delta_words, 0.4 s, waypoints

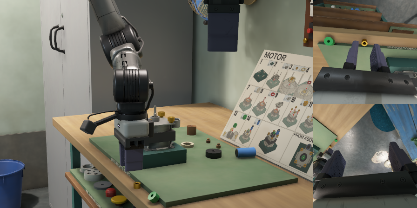R 93 58 708, 0 100 0, -10 0 -99, 94. L -55 356 1043, -1 100 0, -33 0 94, 28. Base. Camera 418, 0 21 98, 100 0 0

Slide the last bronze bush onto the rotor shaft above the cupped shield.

R right 0 L down 43 away 1 ccw 5
